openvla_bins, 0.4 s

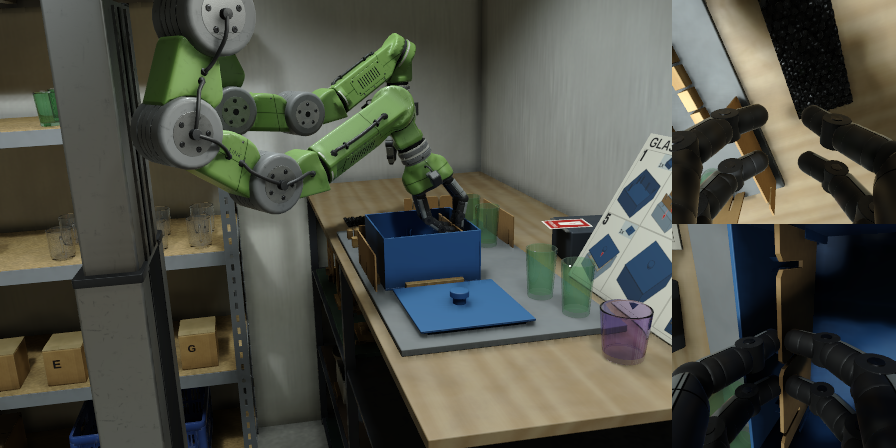R 226 0 1280, 48 83 29, -87 50 -1, 0, tips 18 -8 146, 18 8 145, -18 8 146, -18 -8 147. L 159 -167 1635, 5 96 26, 21 -27 94, 22, tips 18 19 147, 18 -19 146, -18 -19 146, -18 19 147. Base. Camera 452, -5 -96 -26

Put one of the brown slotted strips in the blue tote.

128 140 131 133 134 106 0 128 128 128 128 128 128 128 128 128 128 128 128 128 128 128 128 128 128 45 128 128 128 128 128 128 128 128 128 128 128 128 128 128 128
